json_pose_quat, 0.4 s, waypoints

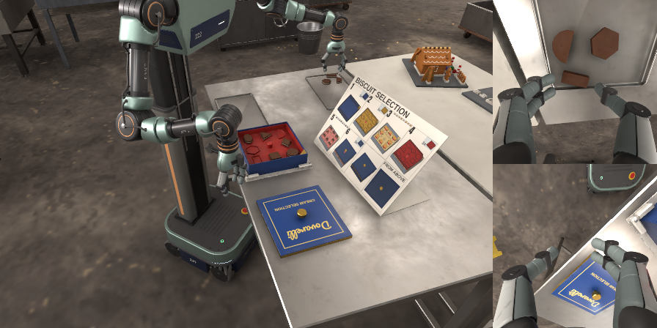R 401 -340 103, 0 0 -100, 0 100 0, 50, tips 0 -34 145, 12 33 146, -12 33 146. L 366 683 52, 0 0 -100, -82 -57 0, 59, tips 0 39 145, 12 -38 147, -12 -38 146. Base. Camera 840 -941 822, -41 64 -65, 86 51 -4
{"right": {"position": [0.401, -0.340, 0.103], "rotation": [0.001, 0.000, -1.000, 0.001], "gripper": 0.050, "thumb": [0.000, -0.034, 0.145], "index": [0.012, 0.033, 0.146], "middle": [-0.012, 0.033, 0.146]}, "left": {"position": [0.366, 0.683, 0.052], "rotation": [0.001, 0.885, -0.466, 0.000], "gripper": 0.059, "thumb": [0.000, 0.039, 0.145], "index": [0.012, -0.038, 0.147], "middle": [-0.012, -0.038, 0.146]}, "base": [0.000, 0.000, 0.000]}

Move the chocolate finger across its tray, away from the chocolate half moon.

{"right": {"position": [0.401, -0.339, 0.103], "gripper": 0.049}, "left": {"position": [0.365, 0.679, 0.021], "rotation": [-0.001, 0.883, -0.469, 0.003], "gripper": 0.060, "middle": [-0.012, -0.038, 0.147]}}
